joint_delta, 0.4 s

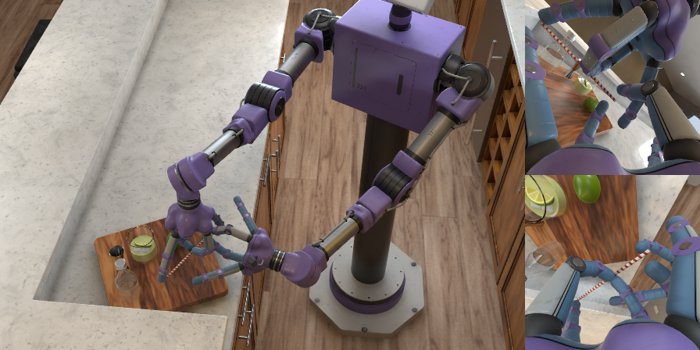R joints 82 -6 21 39 -117 -43, 840 -175 171, 13 3 -99, 4 100 3, 0, tips 0 -10 162, 121 0 174, 0 9 162, -121 0 175. L joints 44 -14 46 -113 78 -112, 771 -160 174, 25 -96 15, 1 15 99, 29, tips 0 25 179, 146 0 158, 0 -24 179, -146 0 158. Camera 1589 645 1605, -55 -42 -72, -57 82 -4

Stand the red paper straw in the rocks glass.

R500500500500500500501t500501499i500500500m500497498r500500500 L501495500497490508498t500498500i501500499m500502500r499500499
